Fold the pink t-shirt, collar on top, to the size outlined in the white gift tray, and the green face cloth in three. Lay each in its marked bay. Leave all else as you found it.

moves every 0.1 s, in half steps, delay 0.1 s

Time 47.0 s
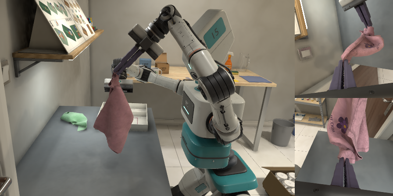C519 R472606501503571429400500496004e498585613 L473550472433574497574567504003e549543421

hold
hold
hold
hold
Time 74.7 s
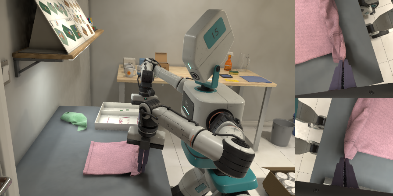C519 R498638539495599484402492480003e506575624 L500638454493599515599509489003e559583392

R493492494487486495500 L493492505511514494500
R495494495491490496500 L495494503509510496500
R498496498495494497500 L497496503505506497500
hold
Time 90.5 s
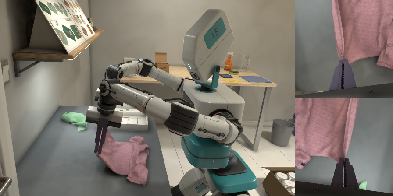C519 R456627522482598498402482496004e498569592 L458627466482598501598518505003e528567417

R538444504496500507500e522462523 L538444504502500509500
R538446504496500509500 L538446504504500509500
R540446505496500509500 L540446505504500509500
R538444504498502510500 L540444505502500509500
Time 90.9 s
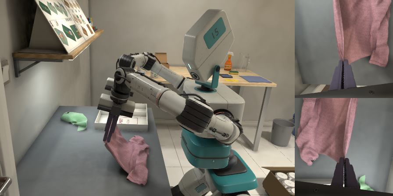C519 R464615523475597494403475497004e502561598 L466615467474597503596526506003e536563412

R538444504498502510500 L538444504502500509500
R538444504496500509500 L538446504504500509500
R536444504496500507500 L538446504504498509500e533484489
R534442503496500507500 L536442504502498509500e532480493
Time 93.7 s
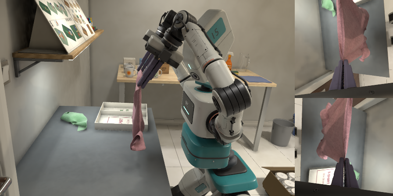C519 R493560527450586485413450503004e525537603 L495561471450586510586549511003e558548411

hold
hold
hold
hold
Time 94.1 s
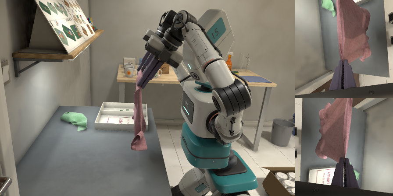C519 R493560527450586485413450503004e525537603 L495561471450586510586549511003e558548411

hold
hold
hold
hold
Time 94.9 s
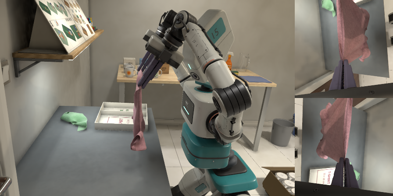C519 R494561527451586485413451503004e525537603 L496561471450586510586549511003e558548411

R518504502494498490500 L518504502506502491500
R525508499490498488500 L527510500509502488500
R533512501489498485500 L533512501512502484500
R538516502487496483500 L538516502514504483500
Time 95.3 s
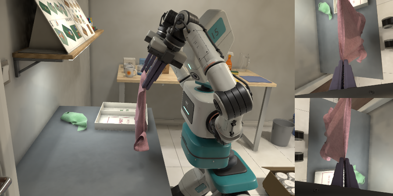C519 R498562527458588480410458505004e524539605 L501562471456588516590542512003e558550409

R540520503488496481500e494516529 L541522501514504483500
R537526500488496481500e494516529 L537526500514504485500
R535526499489496483500 L534526501512504484500
R528524502492496488500 L528524502509504488500
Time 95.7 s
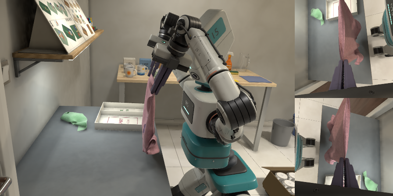C519 R507567527470591470405470505004e523542612 L509567471467591527594530514003e560554405

R522520503494496490500 L520520500506504491500
R514514501495498493500 L515514499506502493500
R508508500497498495500 L508508500
R504504499
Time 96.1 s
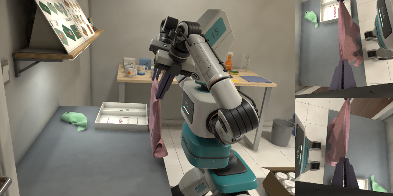C519 R511571528477591466403477504004e521546616 L513571472474591532596523513003e561558402

L502502500
Le506498501
hold
hold
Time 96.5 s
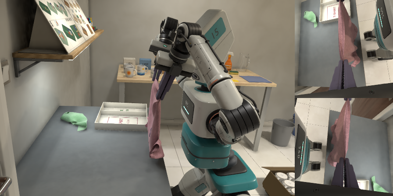C519 R511571527477591466403477504004e521546616 L514572472474591532596523513003e561559402

hold
R498502502 L496502499
R494504501 L494504499
R488506499502502502500 L490506500498500502500
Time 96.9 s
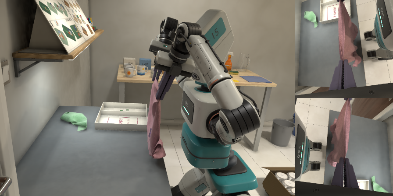C519 R511571528477591466403477504004e521546616 L513572472474591532596523513003e562559402

R484510499503502503500 L486510499497500503500
R480514500503502505500 L480514500497498503500
R475516501505502505500 L474516498497498505500
R469520499505502507500 L469520499494498507500
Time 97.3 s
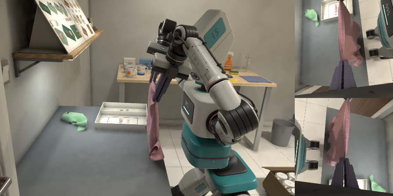C519 R507574527474591468403474504004e520547616 L509574471471591530596526513003e561559402

R466526499507502508500e495502497 L466526499492498507500
R459530499507502508500e493504496 L459530499492498507500
R457532499505502507500e489508495 L457532499494498507500
R457536499505502505500e486512497 L457536499495498505500
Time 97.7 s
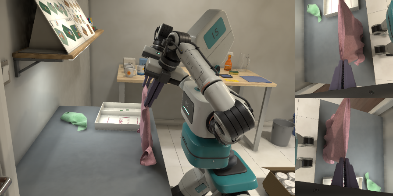C519 R499580527469591472405469504004e518548615 L501580471467591524594531513003e558560402

R459538499505500503500 L457536499495498503500
R460538497505500503500 L459538499493500503500
R457538499505502503500 L459538499493500503500e489502504
R459538499505502503500 L460538497495500503500
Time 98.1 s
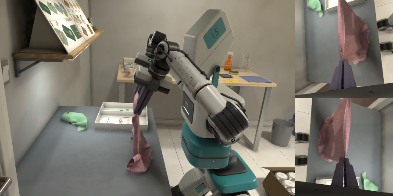C519 R490588526466591476406466504004e515551613 L492588471465591520594533512003e555561402

R459538499505500503500 L460538497495498505500
R459540499505500503500 L460540497493498505500
R459540499505500503500 L459540499493500503500
R461538500505500503500e487510493 L459540499496500501500
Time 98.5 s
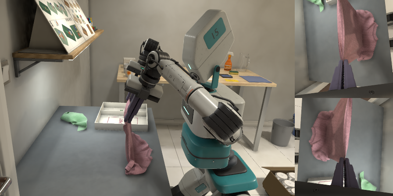C519 R481597526465591481407464503004e511555612 L483597470462591515593536511003e551562403

R459538499504500501500e487512493 L460540497498500500500
R459540499502500498500e485518493 L462538498498500500500
R459540499502500498500 L459538499496500499500
R459538499502500498500 L459538499497500497500
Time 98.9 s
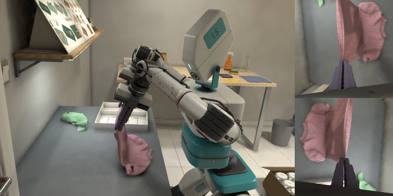C519 R472605526465592483407465501004e508558610 L475606470463592513593536510003e546564405

R459540499502500498500 L459538499
R459540499502500498500 L460540497498500498500e477504511
R461538500502500498500 L460540497497500497500
R461538500502500498500 L459538499
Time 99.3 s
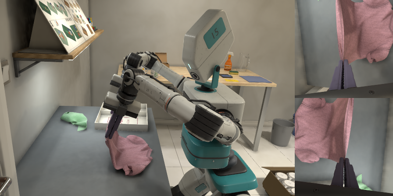C519 R463614526466593485406466501004e504563608 L466614469466593512594533509003e541565407

R460540497502500498500 L459540499498500500500
R460540497502500498500 L462540498496500499500
R461540500502500498500 L462540498497500497500
R461540500502500498500 L461540500
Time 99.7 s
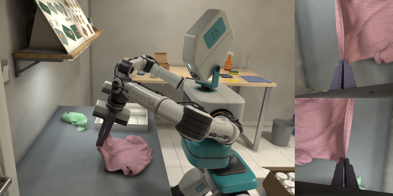C519 R454623525468594487405468500004e501567605 L457623469467594509594532508003e534568411

R461540500503500497500 L461540500498500498500
R461540500503498497500e488518479 L462540498497500497500
R461540500503498497500e489518477 L461540500497502495500e472510527
R462540498503500495500e487522475 L461540500499500496500e471510528
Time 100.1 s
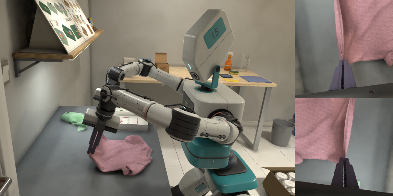C519 R446632525471595489404470498004e498572601 L448632468470595508595530507003e528571415

R464540498503500495500e487526475 L462540498499500496500
R466538499501500496500e489522477 L466538499497500495500
R469536499501500496500 L469534499497500495500
R474530498 L475530501499500496500
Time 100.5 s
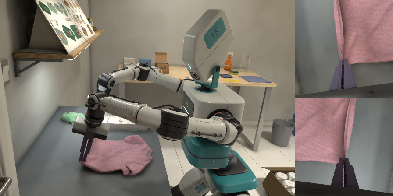C519 R438640524475596491403475498004e495577595 L441641468474596507597525507003e521574421

R478524499502500498500 L478526499498500498500
R482518500502500498500 L482518498
R488516499500500498500 L486514499498500498500
R492510498500500498500 L490510500
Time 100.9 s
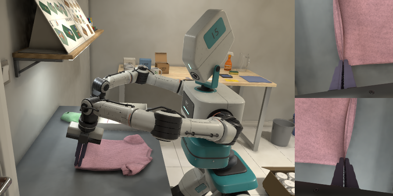C519 R434645524477597492403477497004e494581591 L436646468476597506597524506003e517577425

R494506501 L496506501
L498502500
hold
hold
hold
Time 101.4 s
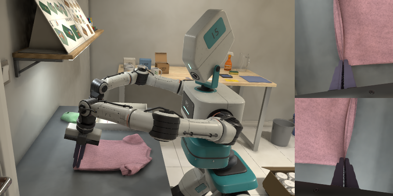C519 R433647524477597492403477497004e493582589 L435647468477597506597523506003e516578427

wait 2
R498504500500500498500 L498504500500502498500
R496508499501500496500 L496510499499502496500
R494514499501498494500 L494516501499500496500
R494516501503498495500 L494516501497500495500
R494514501503500497500 L494514499497500495500
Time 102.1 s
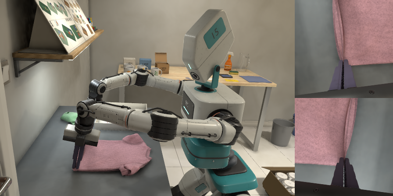C519 R432648524480598493402480497004e493584587 L434649468479598506598520506003e514580428

R496512499501500496500 L496512499499500496500
R498508500500500498500
R498502500
hold
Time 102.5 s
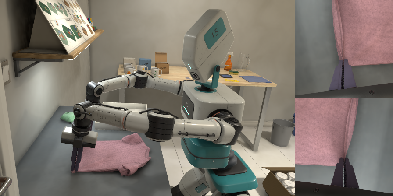C519 R431651524483598494402483496004e493586584 L433651468482598505598518505003e512581431

hold
R500500500500500500540 L500500500500500500540
R500500500500500500540 L500500500500500500540
R500500500500500500540 L500500500500500500540
R500500500500500500540 L500500500500500500540
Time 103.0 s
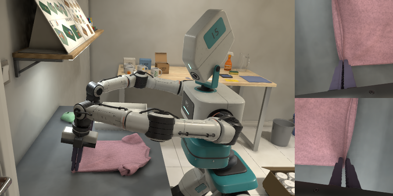C519 R431651524482598494402482496020e493586584 L433651468482598505598518505003e513581431

R500500500500500500529 L500500500500500500540
L500500500500500500530
hold
hold
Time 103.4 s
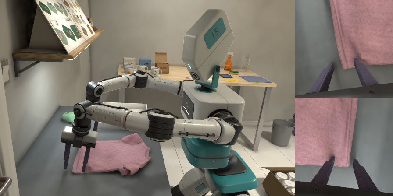C519 R431651524482598494402482496060e493586584 L433651468482598505598518505060e513581431

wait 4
R500502500
hold
hold
R500494500502500500500 L500494500498500500500
R500484500504500501500 L500484500496500501500
R500466502505500505500 L498466498493500505500
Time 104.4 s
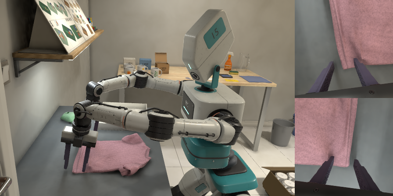C519 R431650524482598495402482496060e493585584 L433650468482598503598518505060e512581431

R501454504507500506500 L501454494492500507500
R508452510501500504500 L508452492501500504500e515472487
R516458512491498502500 L515456487510500502500
R526464520485498501500e508476565 L527462481512502501500
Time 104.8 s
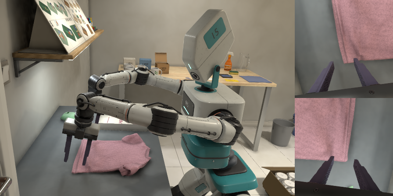C519 R432641525479598496402479496060e494581584 L435641466479598502598521505060e514576430

R534470522486500499500 L537470480512502501500
R531478519490500498500 L532478483510500500500
R524488513494498499500 L523488489508500500500
L511496494
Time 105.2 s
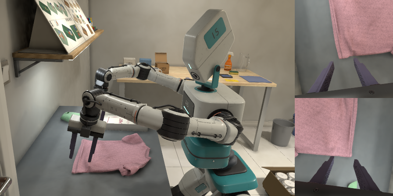C519 R438635530479597488402479497060e496577598 L441635463478597510597522506060e521574421

R503498503
hold
R500500500
R500500500500500500480 L500500500500500500495
L502500500
R498500500502498500500 L503498503500498500500
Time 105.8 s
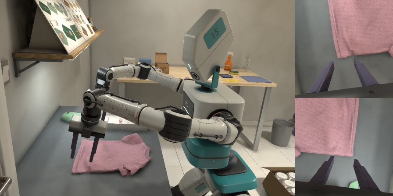C519 R439634530479597487402479497060e496577600 L442635462478597511597521506060e523574419

R498500500502494498500 L508496508500492500500
R498502500504490499500 L514496511500490500500
R498502500504486501500 L517494514502486500500
R498500498506484501500 L520494519502482500500
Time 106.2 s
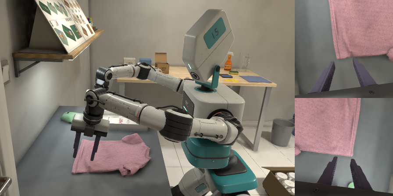C519 R439634530480597488402479492040e496577599 L444634464477597510597522510055e524573418

R498500498508482502500 L525492526502478500500
R498500498508478502500 L530490529504476501500e510478500
R496500499508474500500 L535490534504472501500
R497502497510470500500 L538490541504468501500
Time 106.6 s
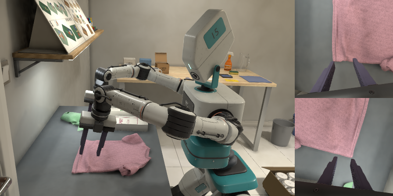C519 R439635530481598490405479477040e495577597 L449632469475596508594522526055e526570418

R497504495512468501500 L539492545504466501500
R497502497512466501500 L541494548504464501500
R497502497512466503500 L542494552504464501500
R496502499512466503500 L541496554504464501500
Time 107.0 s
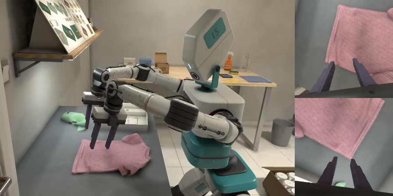C519 R438635529483598494413482454040e495578592 L458630479472596504584522550055e527565420

R496502499512466501500e500494482 L539498554506462501500e494468536
R497504497512466501500 L537498555506462499500e495468540
R497502497510466500500 L539500558508464500500e493474541
R497504497508464500500 L538502560510464500500
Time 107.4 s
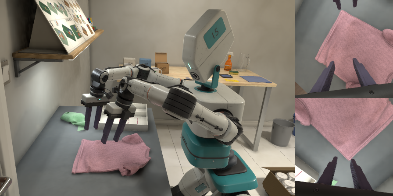C519 R437635529483598498429486431040e495577589 L466630491470596499566521572055e525559427

R497504497506464499500 L538504562512464501500
R496506499505464497500 L537506565512464501500
R497506497505464497500 L536510567512464501500
R497506497505464497500 L536512569512464501500e491478558
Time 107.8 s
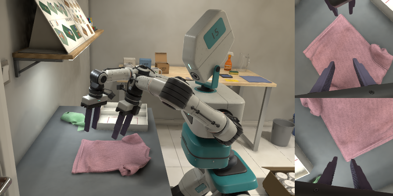C519 R436636528484599499450491414040e494579586 L474630504470595498544516588055e523554437

R497508495505464497500 L536514569512464501500e493480562
R497510497505466497500 L532514568512466501500e495484562
R498514498505468497500 L527516565512466501500
R498512498504468499500 L524516560512468501500
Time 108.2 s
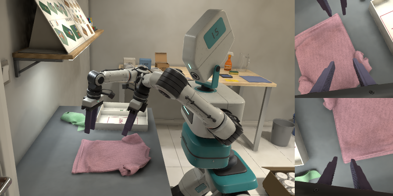C519 R436638527487599499474496403040e494580584 L482633519469595498519508598055e521550450

R498512500504470499500 L519516555510472500500
R498514500504474499500 L514516548508476500500
R498518500502482498500 L510518539506486501500
R498520500500488498500 L507520532
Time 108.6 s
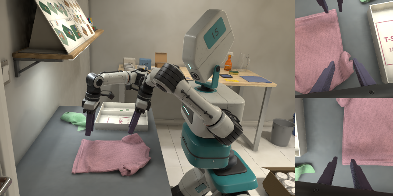C519 R435641527489599500497499400040e493582582 L486637532469595498497501600055e520550463

R498522502500492500500e498504502 L503520525
R498526502502494500500 L502518519
R498520500 L503512513
R500512498 L500506508
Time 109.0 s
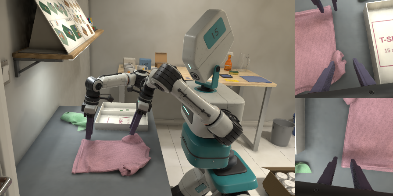C519 R435646527489599500504500400040e493584582 L487641537469595498495500600055e518551469

R500504500 L499504504
L500502500
hold
hold
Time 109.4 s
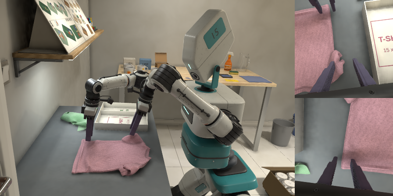C519 R435648527489599500504500400040e493585582 L487642538469595499495500600055e518552470

R500502500 L500502500
R500504500 L500506502
R500506500 L501512506e500500510
R500508500 L500516508e499502514
R500508500 L500520510e497506514
